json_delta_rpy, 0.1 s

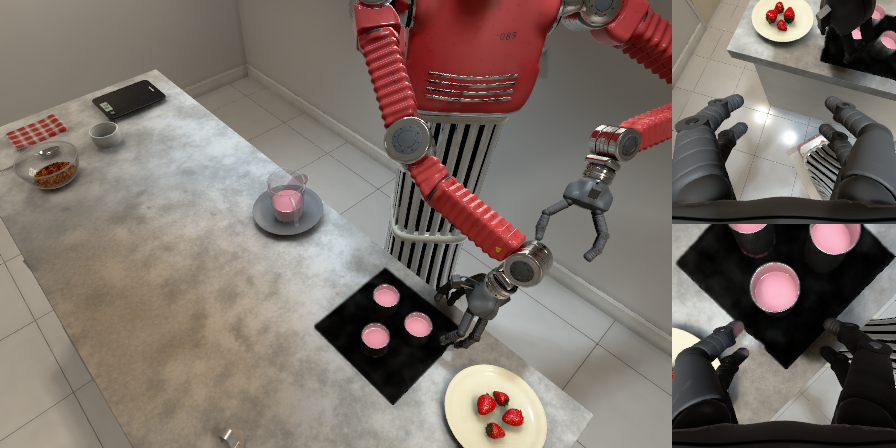R 551 -47 56, 0 -46 -89, -100 -1 0, 90, tips 18 -53 147, 18 53 147, -18 52 147, -18 -53 147. L 420 201 173, 58 -33 -75, -50 -87 0, 90, tips 19 53 147, 18 -53 147, -18 -53 146, -18 53 147. Camera 1075 -281 936, -67 -2 -74, -4 100 1

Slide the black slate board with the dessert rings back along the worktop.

{}
